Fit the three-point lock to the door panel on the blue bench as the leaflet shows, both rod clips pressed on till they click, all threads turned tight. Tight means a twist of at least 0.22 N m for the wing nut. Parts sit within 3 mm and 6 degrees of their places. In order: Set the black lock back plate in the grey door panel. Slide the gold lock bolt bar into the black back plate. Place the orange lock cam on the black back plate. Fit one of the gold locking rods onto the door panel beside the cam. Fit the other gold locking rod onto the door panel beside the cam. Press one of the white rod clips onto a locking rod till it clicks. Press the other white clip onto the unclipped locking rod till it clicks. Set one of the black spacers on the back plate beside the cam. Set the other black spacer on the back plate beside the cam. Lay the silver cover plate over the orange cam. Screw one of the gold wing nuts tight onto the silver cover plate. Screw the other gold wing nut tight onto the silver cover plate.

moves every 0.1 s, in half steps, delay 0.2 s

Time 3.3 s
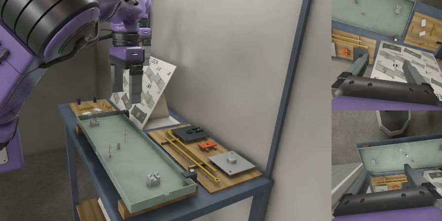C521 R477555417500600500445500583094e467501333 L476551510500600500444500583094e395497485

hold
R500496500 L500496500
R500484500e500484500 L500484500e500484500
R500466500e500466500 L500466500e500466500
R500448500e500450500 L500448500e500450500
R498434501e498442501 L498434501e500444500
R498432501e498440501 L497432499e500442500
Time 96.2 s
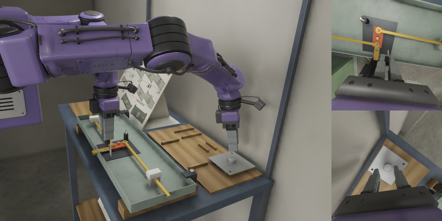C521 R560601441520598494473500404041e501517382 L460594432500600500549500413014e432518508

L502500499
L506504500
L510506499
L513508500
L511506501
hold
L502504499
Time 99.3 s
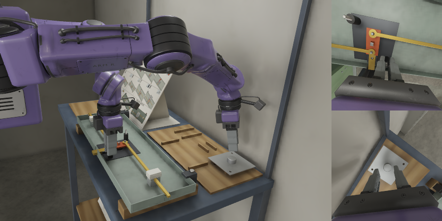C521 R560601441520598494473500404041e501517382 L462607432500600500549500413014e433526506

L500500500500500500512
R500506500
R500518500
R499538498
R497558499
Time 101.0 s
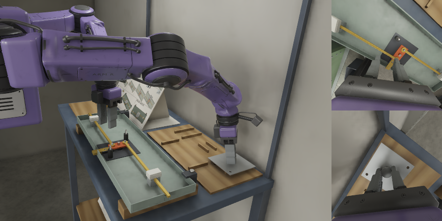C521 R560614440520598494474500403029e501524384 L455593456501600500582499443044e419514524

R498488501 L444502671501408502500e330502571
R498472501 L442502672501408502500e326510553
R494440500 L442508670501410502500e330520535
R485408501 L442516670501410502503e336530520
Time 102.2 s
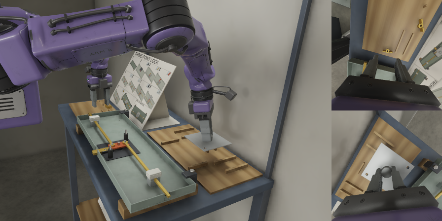C521 R535595443521598494474500403029e501505374 L433603524500600499579500561047e355521543

R320498513
R320498513
R320500513
R320500513
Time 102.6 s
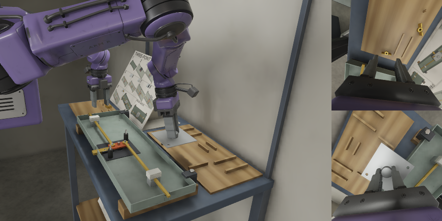C521 R508595444521598494474500403029e499500374 L432604526500600500578500563047e355521542

R322500512
R327500513
R347500510
R374500507
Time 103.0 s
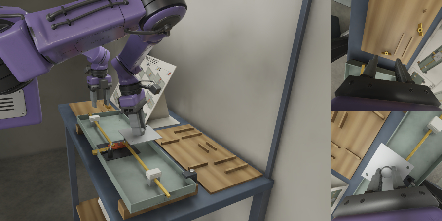C521 R480595446521598494474500403029e496497382 L432604526500600500578500563047e355521542

R413502504
R450506502
R475506500
hold
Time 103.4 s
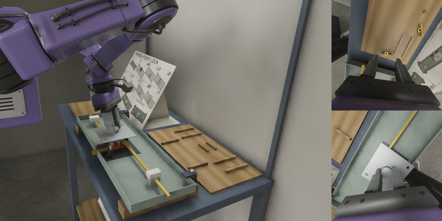C521 R461595448521598494474500403029e493498392 L432604526500600500578500563047e355521542

hold
hold
R500498500
hold
hold
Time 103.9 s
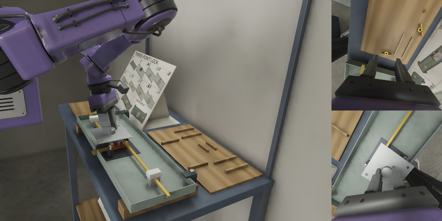C521 R459596448520598494474500403029e492499394 L432604526500600500578500563047e355521542

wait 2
R511500496e499494496
R525502493
R537504490502502499500
R539502489
R528502490
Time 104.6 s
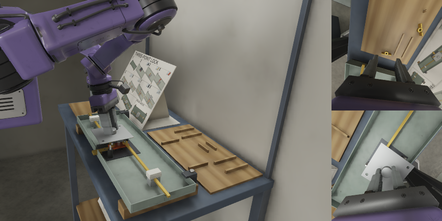C521 R461597447520598494474500403029e492498394 L432604526500600500578500563047e355521542

R517500494499500498500
hold
L498500501
hold
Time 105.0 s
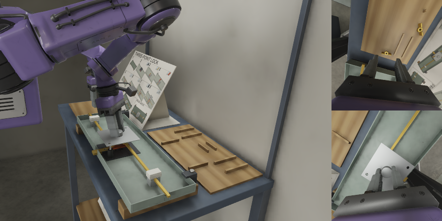C521 R466597446520598495473500404029e494498390 L432604525500600500578500563047e355521542

hold
hold
R500502500
R498508501
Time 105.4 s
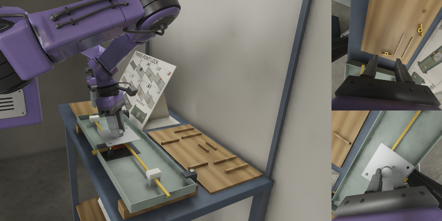C521 R466597446521598494474500404029e494498390 L432604526500600500578500563047e355521542

R498512501
R497514499
R499514498
R499514498
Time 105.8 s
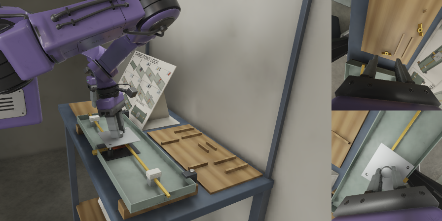C521 R466599446521598494474500404029e494498391 L432604526500600500578500563047e355521542

R500514500
R500512500
hold
hold
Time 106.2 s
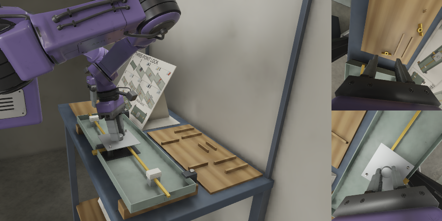C521 R466601446521598494474500404029e494500392 L432604526500600500578500563047e355521542

hold
R500498500500500500512 L499510498
R500500500 L499524498500498500500
L499548498
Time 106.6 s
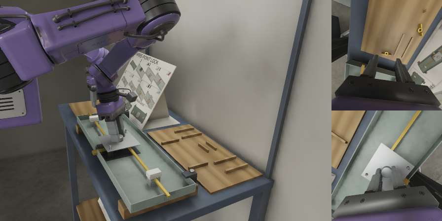C521 R466602446521598494474500404029e494501392 L432604526500600500578500563047e355521542

R500500500 L500562500500496500500
R500486500 L500562500
R501472497 L500552500
R506468494 L498532501
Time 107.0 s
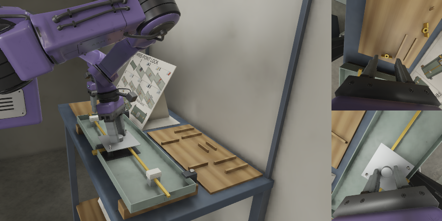C521 R466602446521598494474500404041e494501392 L432611525500600500577500564047e357522543

R513474483501500502500
R531482462501500504500 L499506498
R553488438502500506503 L499502498500500500460
R578488412503502508500 L501500497500500500460
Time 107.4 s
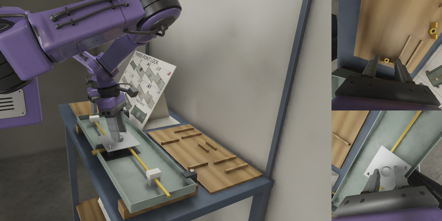C521 R467598445520598494474500404041e494498389 L432616526500600500577500564047e360522543

R592484392503500508504 L502500499500500500465
R602478383503500509500e500482327
R602472378503500509503 L500500500
R602466378501500510500
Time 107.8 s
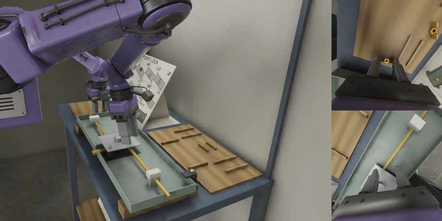C521 R478596434517598496473500404046e498496372 L432616525500600500577500564035e360522543

R602464378501500508500 L498496501
R602464378501500508500 L498482501
R602464378501500508500 L499460498e478500497
R604464378501500510500 L503426490500496500500
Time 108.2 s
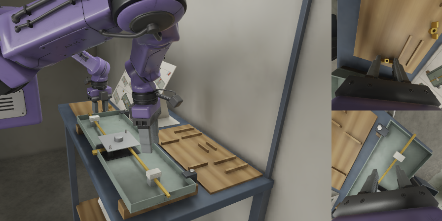C521 R496590412512599497473501404049e494495343 L432616525500600500577500564035e360522543

R604464378501500510500 L507398478500488500500
R604468378501500510500 L517384450500470500500
R604472378501500508500 L527388417501450502500
R604478382501500508500e462554443 L540416381501430502500
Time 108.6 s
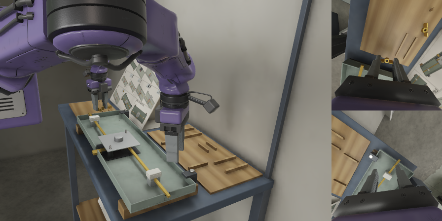C521 R513584394506600499473501404049e485500321 L432605524501600500574500567035e356522543

R595484389501500508500e473560458 L546446357501414502500e615444503
R577492410e485552474 L551474341498406501500e647442490
R556496434499500504500e492540484 L553490334498402501500e663442476
R533498459 L552498330497400499500e675442455
